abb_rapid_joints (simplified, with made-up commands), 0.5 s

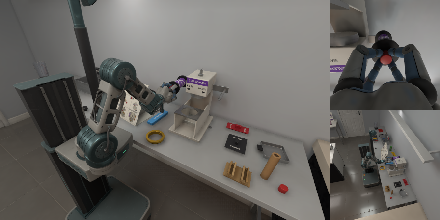R joints 20 -98 21 128 -28 -56 -69, 229 504 272, -6 100 1, -71 -5 70, 23, tips 0 -21 155, 24 0 156, 0 21 156, -18 0 156. Torso joints 592. Base. Camera 637 -287 647, -43 74 -52, 86 51 2
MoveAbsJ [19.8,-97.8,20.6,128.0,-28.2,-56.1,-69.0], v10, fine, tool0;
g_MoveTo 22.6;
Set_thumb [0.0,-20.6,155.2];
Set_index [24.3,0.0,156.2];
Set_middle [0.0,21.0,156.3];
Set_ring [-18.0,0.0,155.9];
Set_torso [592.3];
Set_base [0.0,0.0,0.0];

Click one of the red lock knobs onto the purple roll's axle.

MoveAbsJ [17.7,-97.1,21.6,126.2,-25.2,-55.8,-66.3], v20, fine, tool0;
g_MoveTo 7.6;
Set_thumb [0.0,11.7,133.9];
Set_index [-23.9,0.0,117.0];
Set_middle [0.0,-27.0,115.2];
Set_ring [28.2,0.0,114.7];
